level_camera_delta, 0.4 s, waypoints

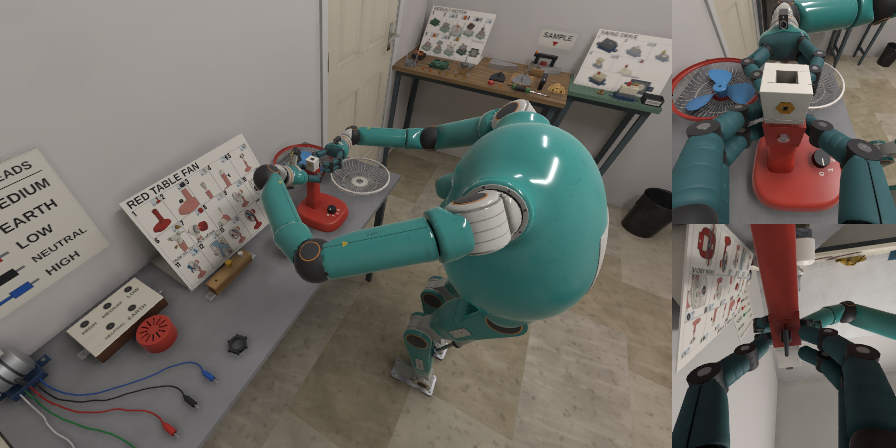R -39 624 892, -50 -1 -86, 86 -7 -50, 30, tips 0 -24 146, 12 23 147, -12 22 146. L -65 622 842, 45 48 76, 86 0 -51, 30, tips 0 24 145, 12 -23 146, -12 -23 146. Base. Camera 796, 2 71 70, 100 -2 0

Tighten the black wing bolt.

R493500488500500500499t500500500i500500500m500500500 L500501501500500500485t500474489i500521493m500520493 B500500500
